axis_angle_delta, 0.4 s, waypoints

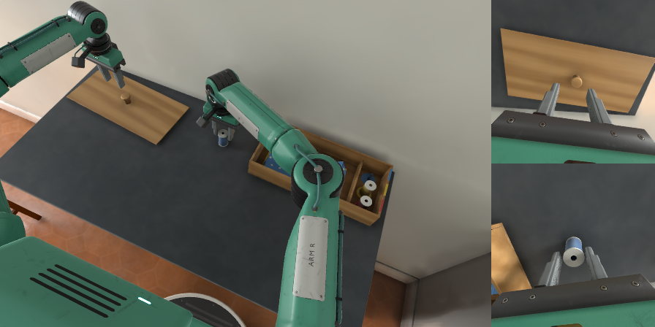R 673 134 902, -1 0 -100, 5 100 0, 40. L 660 503 990, 1 0 -100, 12 99 0, 46. Base. Camera 134 -127 1706, 49 16 -85, 38 -92 5

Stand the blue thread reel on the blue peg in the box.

right position: 0.0 0.0 -0.5; rotation: -0.73 0.68 0.02 0.1; gripper: 2.7
left position: 0.0 0.0 0.0
base: 0.0 0.0 0.0
